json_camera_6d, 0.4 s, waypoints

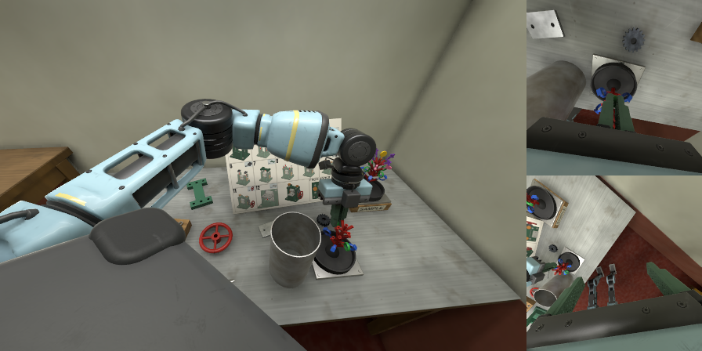R 462 30 176, 0 75 66, 81 39 -44, 110. L 199 124 474, 2 90 44, 100 -5 6, 6. Base. Head 36 41. Camera 522, 0 -75 -66
{"right": {"position": [0.462, 0.030, 0.176], "rotation": [0.588, -0.533, 0.609, 0.809, 0.386, -0.443], "gripper": 0.110}, "left": {"position": [0.199, 0.124, 0.474], "rotation": [-0.079, -0.439, 0.895, 0.997, -0.053, 0.062], "gripper": 0.006}, "base": [0.000, 0.000, 0.000], "head": [0.630, 0.717]}

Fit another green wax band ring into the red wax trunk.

{"right": {"position": [0.462, 0.030, 0.176], "rotation": [0.588, -0.533, 0.609, 0.809, 0.386, -0.443], "gripper": 0.110}, "left": {"position": [0.199, 0.125, 0.474], "rotation": [-0.079, -0.447, 0.891, 0.997, -0.053, 0.062], "gripper": 0.027}, "base": [0.000, 0.000, 0.000], "head": [0.630, 0.717]}
